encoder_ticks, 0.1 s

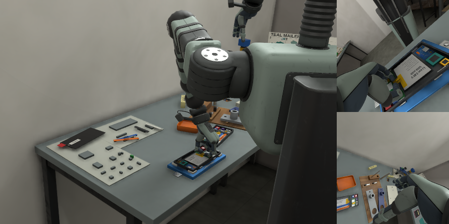R joints 142 -3 57 75 61 -23 -11, 563 11 402, 0 0 -100, 100 0 0, 81, tips 13 -10 103, 18 89 104, 3 90 105, -11 90 102. L joints 107 8 14 94 -4 -40 -125, 386 137 14, -4 17 -98, 65 76 10, 3, tips 15 -27 89, 16 -47 90, 5 -38 53, -9 -36 47. Torso joints 821. Base. Camera -673 387 618, 92 -10 -38, -9 -99 5
3661,2015,2698,2896,2742,1789,1922,81,13,-10,103,18,89,104,3,90,105,-11,90,102,3269,2139,2208,3115,2003,1594,621,3,15,-27,89,16,-47,90,5,-38,53,-9,-36,47,821,0,0,2048

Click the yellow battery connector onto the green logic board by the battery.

3664,2017,2701,2901,2743,1789,1925,81,13,-10,103,18,89,104,3,90,105,-11,90,102,3278,2140,2208,3126,2003,1598,623,5,15,-25,89,16,-48,90,5,-38,53,-9,-36,47,821,0,0,2048
